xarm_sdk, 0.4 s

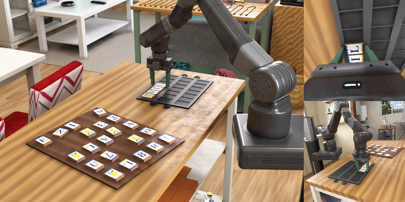R 463 -479 24, 0 0 -100, -92 38 0, 64. Camera 353 1395 834, 7 -90 -43, -100 -7 -2
arm.set_servo_cartesian([462.6, -478.9, 24.1, -180.0, -0.2, -112.5])
arm.set_gripper_position(491)

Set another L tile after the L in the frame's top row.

arm.set_servo_cartesian([474.5, -447.3, 58.6, -180.1, -0.2, -114.3])
